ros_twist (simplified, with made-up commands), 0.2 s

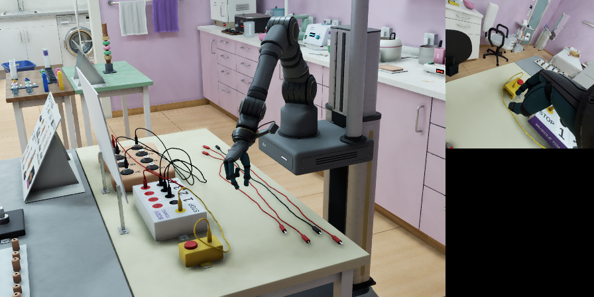R 448 387 914, -5 37 -93, 95 31 7, 10, tips 12 23 104, 13 56 105, 5 36 62. Base. Camera 919 1523 1456, -33 -88 -34, -93 36 -4

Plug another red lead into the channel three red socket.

twist: {linear: {x: -0.170, y: 0.069, z: -0.080}, angular: {x: 0.85, y: 0.30, z: -0.44}}
gripper: {position: 0.010}
thumb: {thumb_x: 0.000, thumb_y: 0.000, thumb_z: 0.000}
index: {index_x: 0.000, index_y: 0.000, index_z: 0.000}
middle: {middle_x: 0.000, middle_y: 0.000, middle_z: 0.000}
cmd_vel: {linear: {x: 0.000, y: 0.000}, angular: {z: 0.00}}
